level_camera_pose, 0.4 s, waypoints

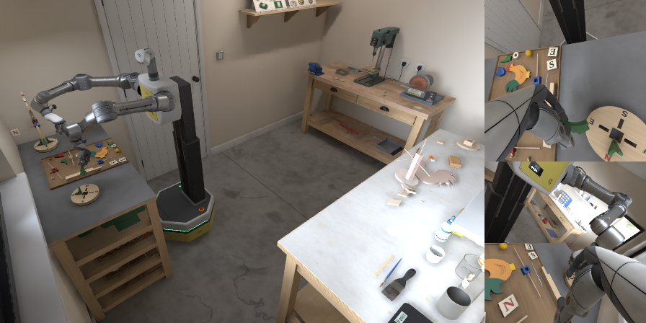R -1162 972 1622, 9 98 -17, 91 -14 -38, 26, tips 15 21 122, 17 80 123, 7 47 80, -11 44 71. L -990 1077 1419, -19 80 -57, -19 -60 -78, 0, tips 18 -41 122, 20 -61 124, 7 -48 69, -11 -46 60. Base. Camera 2081, 0 59 81, 100 0 0
R209743655509598483591486462026t500500500i500500500m500500500r500500500 L253769605481580443481440422000t500500500i500500500m500500500r500500500 B500500500

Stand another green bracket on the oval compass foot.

R210743655509598483591486462026t500501500i500501500m499500500 L260774589501594466507466406000t501489495i502511495
